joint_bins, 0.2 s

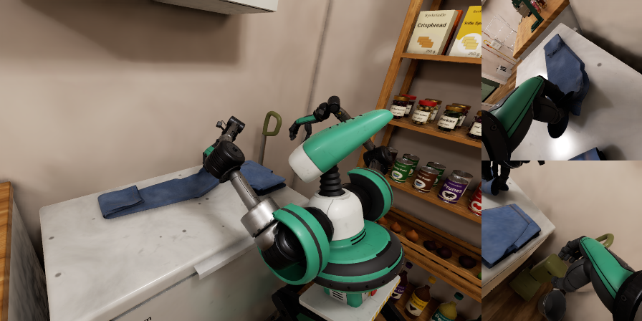R joints 132 78 -63 115 -83 93 -154, 482 -289 1042, 6 1 -100, 97 25 6, 46, tips 14 16 124, 21 77 126, 4 78 126, -12 78 122, -27 80 109. L joints 141 6 -113 61 97 -115 130, 629 102 922, 0 1 -100, -4 -100 -1, 5, tips 15 -37 124, 22 -58 125, 4 -56 126, -13 -52 121, -28 -53 109. Torso joints 81. Base. Camera -137 620 1420, 67 -60 -44, -64 -77 8

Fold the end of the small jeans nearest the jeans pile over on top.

127 129 128 129 128 127 128 122 128 128 128 128 128 128 128 128 128 128 128 128 128 128 128 136 135 127 128 133 128 120 0 128 128 128 128 128 128 128 128 128 128 128 128 128 128 128 129 128 128 128
